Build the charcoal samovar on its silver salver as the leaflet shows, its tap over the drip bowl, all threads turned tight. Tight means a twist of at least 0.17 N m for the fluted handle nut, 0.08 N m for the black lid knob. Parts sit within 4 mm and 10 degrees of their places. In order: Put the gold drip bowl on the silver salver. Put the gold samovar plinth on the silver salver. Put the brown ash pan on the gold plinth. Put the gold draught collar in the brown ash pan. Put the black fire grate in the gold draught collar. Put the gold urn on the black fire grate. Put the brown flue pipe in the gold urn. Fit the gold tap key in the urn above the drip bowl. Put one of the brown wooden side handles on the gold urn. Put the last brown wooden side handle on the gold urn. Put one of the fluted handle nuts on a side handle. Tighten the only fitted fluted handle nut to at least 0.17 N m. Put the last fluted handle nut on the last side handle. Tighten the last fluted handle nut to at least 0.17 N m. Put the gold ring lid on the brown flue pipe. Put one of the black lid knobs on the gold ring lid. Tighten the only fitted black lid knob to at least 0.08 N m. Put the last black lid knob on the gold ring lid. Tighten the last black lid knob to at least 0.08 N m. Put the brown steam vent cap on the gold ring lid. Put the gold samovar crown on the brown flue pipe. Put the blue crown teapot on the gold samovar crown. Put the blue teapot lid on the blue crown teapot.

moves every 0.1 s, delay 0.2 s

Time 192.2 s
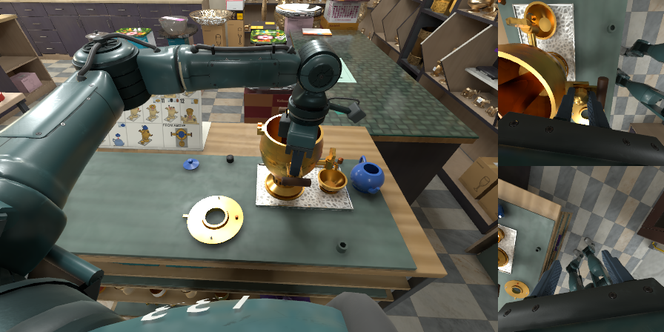C544 R597565271500600500554500416072e630522205 L526591338500600500467500406023e451539333 E523544

L500500500500529500500
L500500500500529500504e501499500
L501500501500529501500
L501500501500529501500
L501500501500528500500
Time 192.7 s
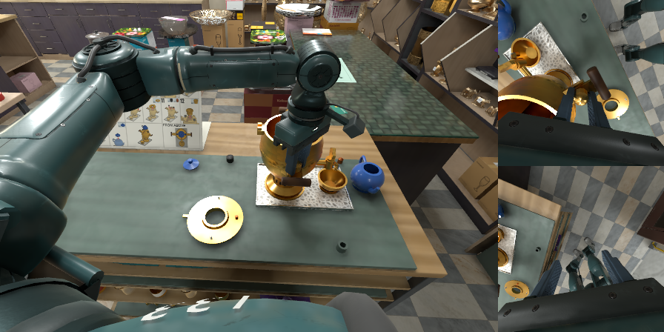C544 R597565271500600500554500416072e630522205 L526591338500600500422500437024e451539333 E523544

L500500501500528500500
L500500500500527500500e500499500
L500500500500521500500
L500500500500511500504
L501500500500504500504
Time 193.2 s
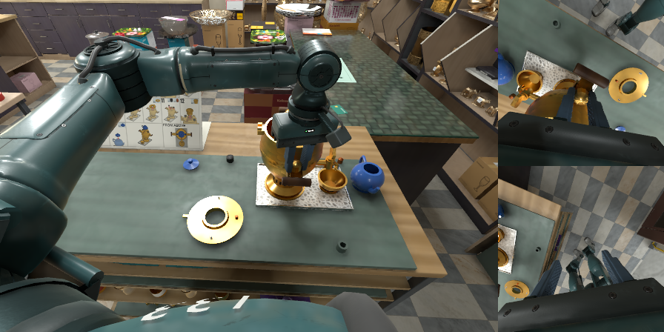C544 R597565271500600500554500416072e630522205 L526591338500600500401500484023e451540333 E523544

hold
L501500500
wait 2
L501500500500511500500
L501500500500521500500
L501500500500524500504
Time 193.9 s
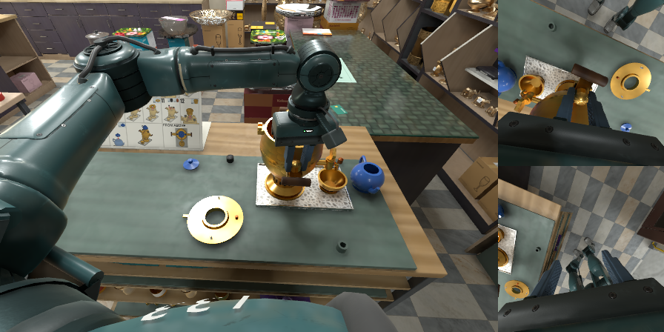C544 R597565271500600500554500416072e631522205 L526591338500600500401500489023e451539333 E523544

L501500500500521500504
L501500500500513500500
L501500500500505500504
hold
hold
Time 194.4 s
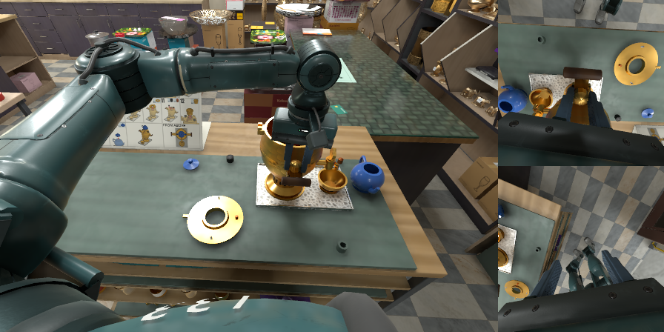C544 R597565271500600500554500416072e631522205 L526591338500600500403500523025e451540333 E523544

hold
hold
L503500500500499500508
L504500500500498500500
L503500500500498500500
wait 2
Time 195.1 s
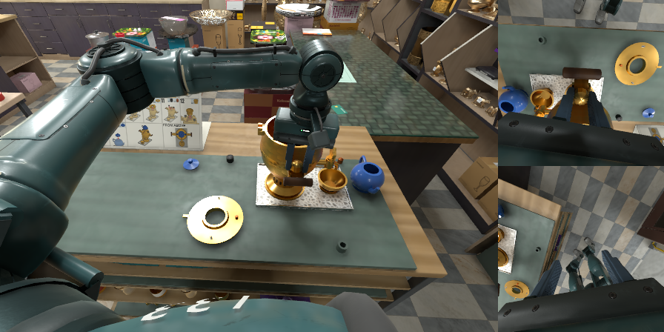C544 R597565271500600500554500416072e630522205 L526591338500600500402500522025e452540333 E523544

L501500500500500500510
L501500500500500500507
L500498500
L499486500e498489499
L498475500
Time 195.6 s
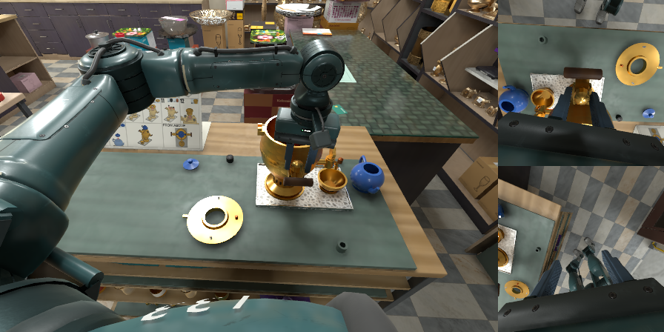C544 R597565271500600500554500416072e630522205 L527591338500600500402500522032e452540333 E523544

L488476498500498500500
L476484495500497500500
L462498494500495500500
L454510493500494500500
L453518492500495500500
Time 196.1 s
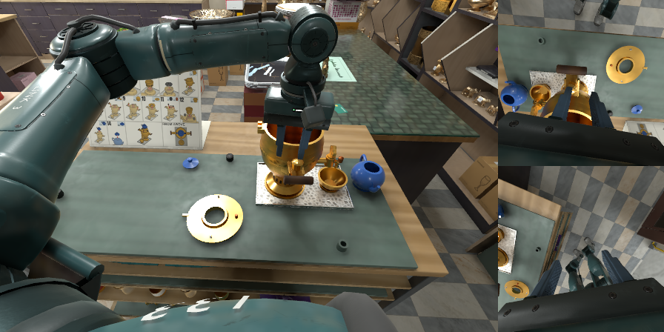C544 R597563271500600500554500416072e630522205 L519580336500600500402500519032e447534333 E523544

L457523492500495500500
L465530493499496500500
L472535495499497500500e473513491
L482539497500498501500e482513493
L490542498e491516496
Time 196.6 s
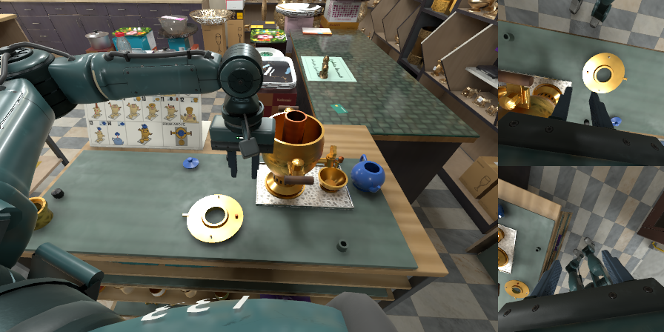C544 R597564271500600500554500416072e630522205 L496593332501600500400501509032e423540328 E523544

L496543499e497518498
L499541500e502515500
L500536500
L500529500
L500516500
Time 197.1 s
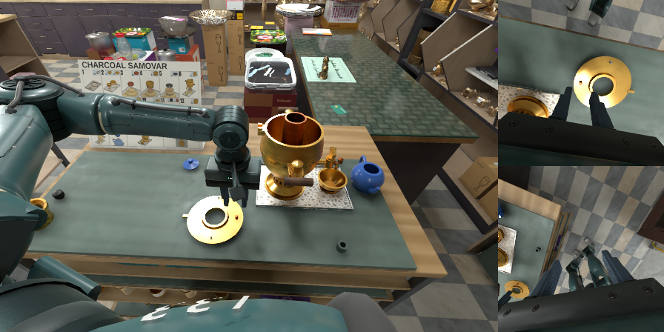C544 R597564271500600500554500416072e630522205 L492617331500600500400500508032e419549326 E523544

hold
hold
hold
hold
L500509503500498500486
L500519505500497500500
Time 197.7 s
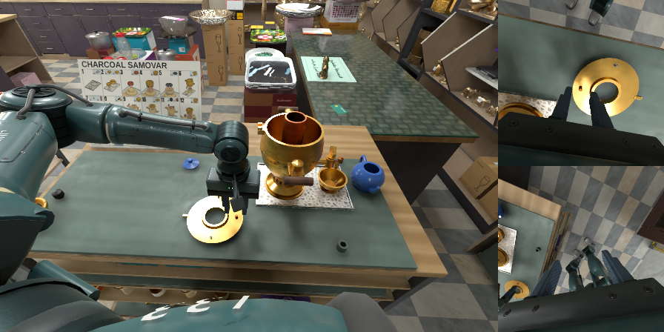C544 R597564271500600500554500416072e630522205 L492622331500600500400500508032e419553326 E523544

L500523504
L500521502
L500513500
hold
hold
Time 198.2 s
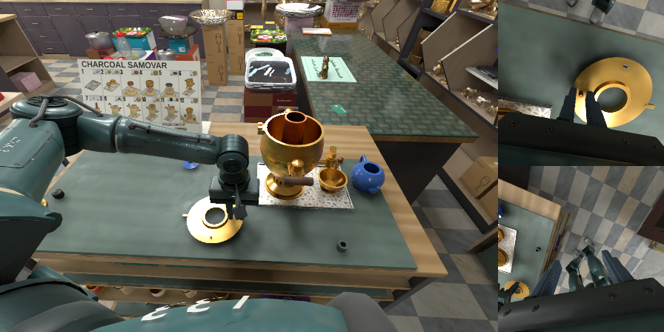C544 R597564271500600500554500416072e630522205 L492632333500600500400500505018e421557326 E523544

hold
L500500500500500500482
hold
hold
hold
L500492500
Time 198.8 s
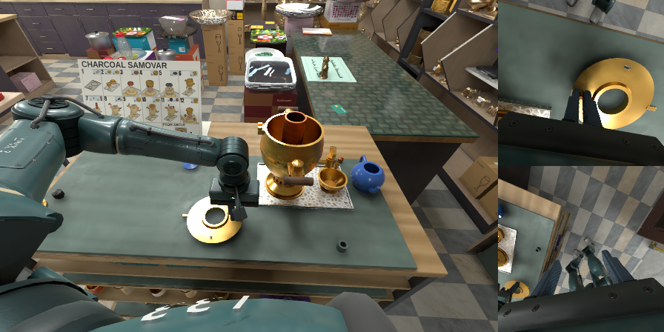C544 R597564271500600500554500416072e630522205 L492632333500600500400500505008e421557326 E523544

L500479500
L500466501
L500459500
L500457500
L500458500500499500500e499479501
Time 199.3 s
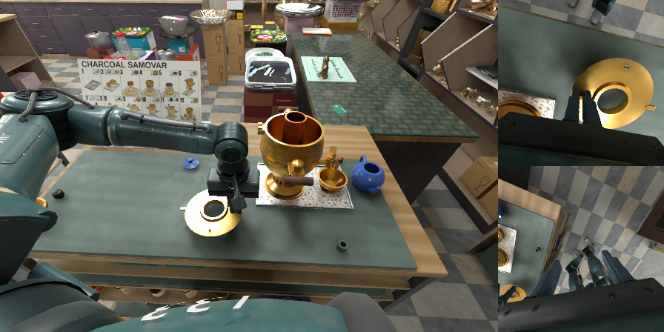C544 R597564271500600500554500416072e630522205 L492622333500600500400500505007e419554326 E523544

L500458500
L500458500
L500458500
L500458500
L503458502
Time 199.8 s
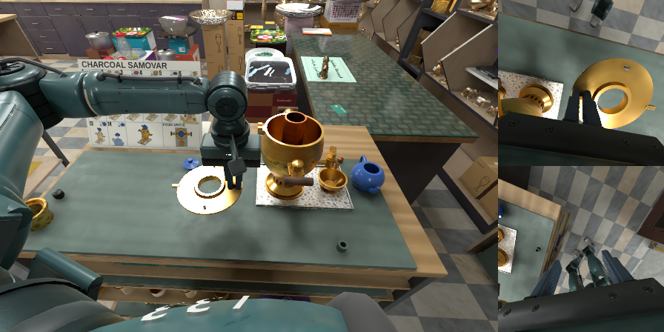C544 R597564271500600500554500416072e630522205 L492599333501600500400501504007e417544326 E523544

L508458505
L514460509
L521464513e526482508
L529471518e534482509
L535479522e540487509
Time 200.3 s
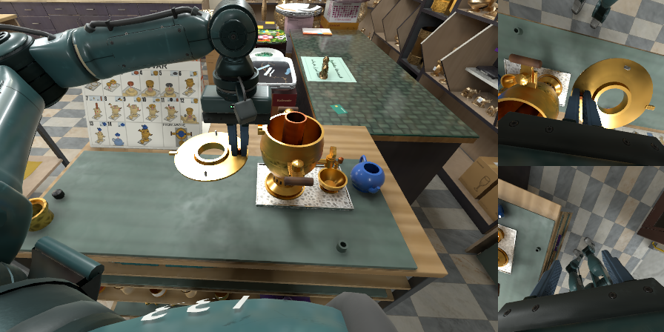C544 R597564271500600500554500416072e630522205 L497576336501600500400501504007e422535328 E523544

L539486525e543489507
L542491526
L543494527501500501500
L542496527
L542496527
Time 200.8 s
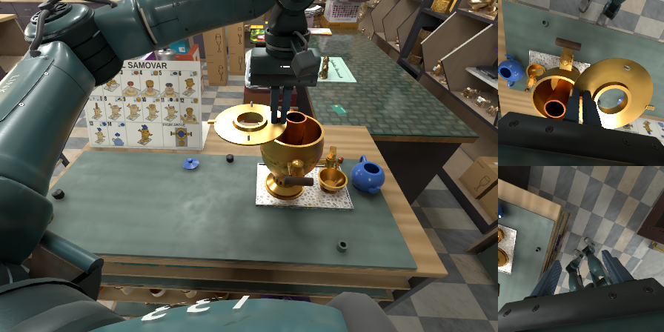C544 R597564271500600500554500416072e630522205 L517567349500600499400501505007e444528332 E523544

L542496527
L536500523
L525506516
L513508509
L504505504
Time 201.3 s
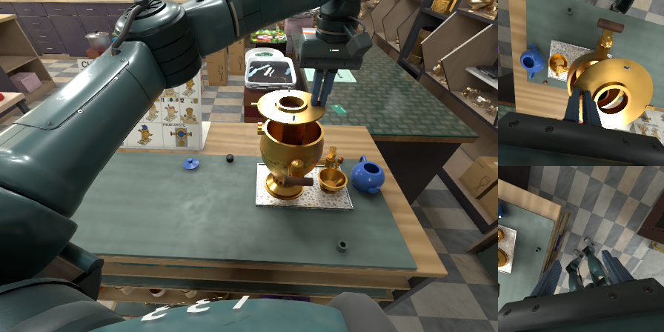C544 R597564271500600500554500416072e630522205 L539566362500600499400500505007e472527328 E523544

hold
L499499500
hold
hold
L501504499501500503500
L503510499501500504500
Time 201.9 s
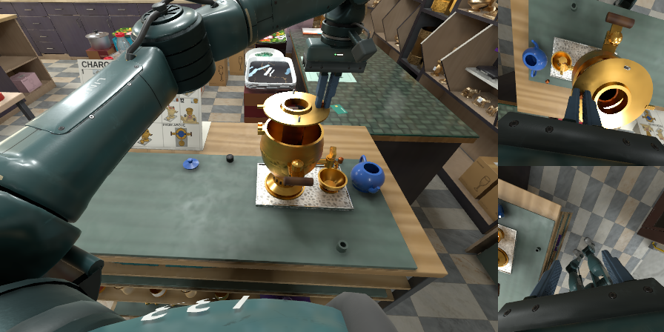C544 R597564271500600500554500416072e630522205 L541568364500600500400500505007e478528327 E523544

L503515499
L500517500e498506502
L498518500e496507503
L499516500e497507502
L500510500e498504500
